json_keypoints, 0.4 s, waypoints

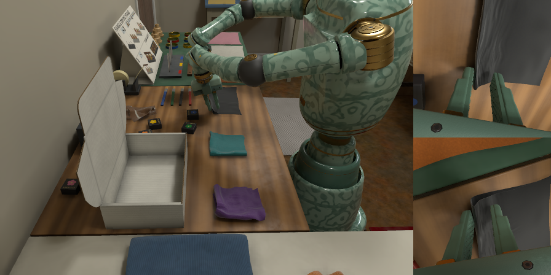R 489 -268 30, -28 -1 -96, -96 1 28, 22. L 490 -52 29, -27 1 -96, -96 2 27, 22. Base. Camera 532 1061 648, -1 -82 -57, -100 2 0
{"right": {"points": [521.9, -267.3, 144.9, 508.9, -268.4, 23.8, 468.7, -267.8, 35.3]}, "left": {"points": [523.0, -53.2, 144.8, 470.2, -51.8, 35.0, 510.5, -52.4, 23.6]}, "base": [0.0, 0.0, 0.000]}

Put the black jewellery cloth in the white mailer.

{"right": {"points": [515.5, -266.3, 160.6, 521.7, -267.8, 38.5, 475.3, -267.1, 45.2]}, "left": {"points": [516.1, -52.9, 159.9, 476.4, -51.7, 44.3, 522.8, -52.4, 37.8]}, "base": [-0.1, 0.1, 0.000]}
